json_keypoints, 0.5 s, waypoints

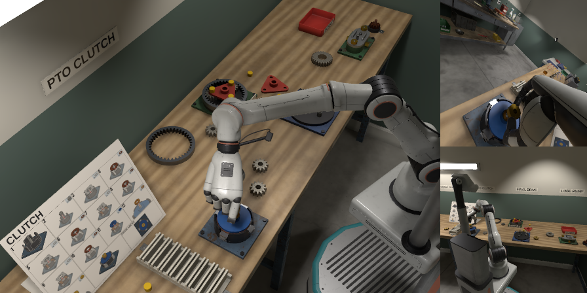R 314 602 95, -3 1 -100, -71 71 3, 17, tips 24 39 154, 25 91 156, 9 64 89, -15 60 80, -31 59 73. Base. Camera -320 1146 1275, 54 -42 -73, -62 -79 0
{"arm": {"points": [318.2, 600.8, 215.4, 327.2, 589.0, 94.9, 301.3, 614.8, 96.0], "thumb": [23.7, 39.5, 153.8], "index": [24.5, 91.2, 155.8], "middle": [9.2, 63.5, 88.8], "ring": [-14.7, 60.3, 80.1], "little": [-31.1, 59.2, 72.8]}, "base": [0.0, 0.0, 0.000]}

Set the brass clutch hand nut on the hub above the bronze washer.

{"arm": {"points": [317.8, 601.2, 210.8, 321.4, 594.9, 90.6, 306.4, 609.8, 91.2], "thumb": [25.0, 52.7, 149.2], "index": [26.4, 78.7, 150.3], "middle": [9.2, 63.6, 88.8], "ring": [-14.9, 60.8, 79.8], "little": [-30.3, 58.7, 73.2]}, "base": [-0.1, 0.0, 0.000]}
